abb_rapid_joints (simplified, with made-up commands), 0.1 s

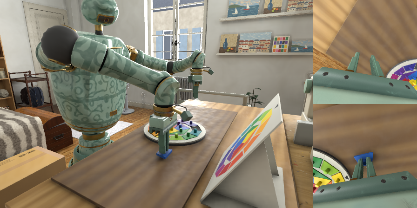R joints 111 35 -121 91 120 -77 75, 545 -213 837, 0 0 -100, -2 -100 0, 11. L joints 71 54 -53 104 125 -133 -64, 499 310 907, 0 0 -100, 40 -92 0, 32. Torso joints 253. Base. Camera 782 -724 1143, -44 86 -26, 89 46 -1
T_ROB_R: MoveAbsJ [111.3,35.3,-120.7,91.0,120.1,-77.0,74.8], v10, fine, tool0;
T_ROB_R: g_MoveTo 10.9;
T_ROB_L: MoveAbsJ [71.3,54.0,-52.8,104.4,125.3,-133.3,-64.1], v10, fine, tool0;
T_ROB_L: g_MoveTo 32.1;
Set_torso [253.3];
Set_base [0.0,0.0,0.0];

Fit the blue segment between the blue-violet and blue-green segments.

T_ROB_R: MoveAbsJ [114.0,35.3,-120.2,91.8,122.9,-79.6,75.8], v150, fine, tool0;
T_ROB_R: g_MoveTo 0.0;
